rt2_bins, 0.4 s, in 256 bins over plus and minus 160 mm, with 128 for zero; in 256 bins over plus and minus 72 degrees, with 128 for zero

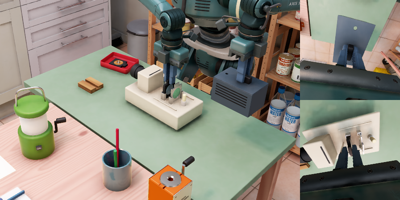R 417 163 131, 0 1 -100, 1 100 1, 13. L 427 431 262, 1 0 -100, -100 2 -1, 14. Base. Camera 1338 912 854, -61 -55 -56, -68 73 3

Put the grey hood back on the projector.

0 128 128 153 128 128 130 225 128 128 128 128 128 128 235 128 128 128
